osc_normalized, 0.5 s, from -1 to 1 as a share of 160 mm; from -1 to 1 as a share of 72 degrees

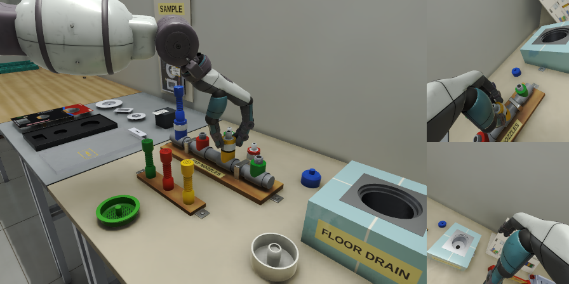R 693 0 356, 0 0 -100, 100 0 0, 119, tips 21 -14 152, 30 130 154, 6 130 155. L 721 460 100, -1 1 -100, -97 26 1, 27, tips 23 -34 153, 34 -79 155, 9 -82 154. Base. Camera 311 22 379, 57 69 -43, 77 -64 0

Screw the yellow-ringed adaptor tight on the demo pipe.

[0.000, 0.000, 0.000, 0.000, 0.000, 0.000, -1.00, 0.000, 0.000, 0.000, 0.000, 0.000, 0.000, 0.000, 0.000, 0.000, -0.001, -0.003, -0.002, -0.004, 0.002, -0.525, 0.80, -0.006, -0.002, -0.003, 0.000, 0.000, 0.000, 0.000, 0.000, 0.000, 0.000, 0.000, 0.000]
